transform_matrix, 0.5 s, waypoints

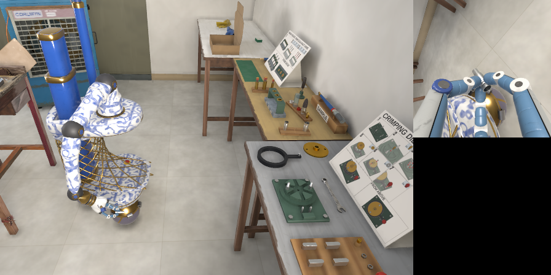R 119 -379 330, 69 14 -71, -70 -14 -70, 9, tips 0 -10 143, 13 4 145, -14 4 145. Base. Camera 520 -1442 1572, 6 82 -57, 100 -4 4
matrix: 0.196 -0.698 0.688 0.119 -0.981 -0.138 0.139 -0.379 -0.002 -0.702 -0.712 0.330; gripper: 0.009; thumb: 0.000 -0.010 0.143; index: 0.013 0.004 0.145; middle: -0.014 0.004 0.145
base: 0.000 0.000 0.000

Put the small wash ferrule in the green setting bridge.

matrix: 0.197 -0.698 0.689 0.119 -0.980 -0.138 0.140 -0.379 -0.002 -0.703 -0.711 0.374; gripper: 0.000; thumb: 0.000 -0.007 0.142; index: -0.001 0.001 0.138; middle: 0.000 0.002 0.138
